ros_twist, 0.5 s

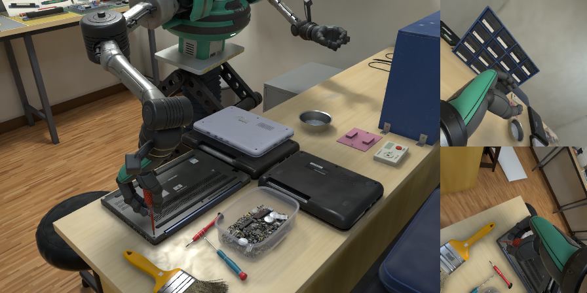R 322 -669 95, 19 14 -97, -96 -20 -21, 10, tips 16 33 124, 24 59 125, 6 57 125, -10 44 56, -22 42 50. L 363 211 207, 37 -93 -2, -93 -36 -3, 42, tips 15 -18 124, 23 -75 126, 6 -75 125, -10 -40 66, -21 -39 60. Base. Camera 765 -1092 584, -47 72 -51, 84 54 -2

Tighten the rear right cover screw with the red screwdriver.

right_twist: {linear: {x: -0.002, y: -0.003, z: -0.003}, angular: {x: -0.02, y: -0.01, z: 1.94}}
right_gripper: {position: 0.001}
right_thumb: {thumb_x: 0.000, thumb_y: 0.000, thumb_z: 0.000}
right_index: {index_x: 0.000, index_y: 0.000, index_z: 0.000}
right_middle: {middle_x: 0.000, middle_y: 0.000, middle_z: 0.000}
right_ring: {ring_x: 0.000, ring_y: 0.000, ring_z: 0.000}
right_little: {little_x: 0.000, little_y: 0.000, little_z: 0.000}
left_twist: {linear: {x: 0.000, y: 0.000, z: 0.000}, angular: {x: 0.00, y: 0.00, z: 0.00}}
left_gripper: {position: 0.042}
left_thumb: {thumb_x: 0.000, thumb_y: 0.000, thumb_z: 0.000}
left_index: {index_x: 0.000, index_y: 0.000, index_z: 0.000}
left_middle: {middle_x: 0.000, middle_y: 0.000, middle_z: 0.000}
left_ring: {ring_x: 0.000, ring_y: 0.000, ring_z: 0.000}
left_little: {little_x: 0.000, little_y: 0.000, little_z: 0.000}
cmd_vel: {linear: {x: 0.000, y: 0.000}, angular: {z: 0.000}}
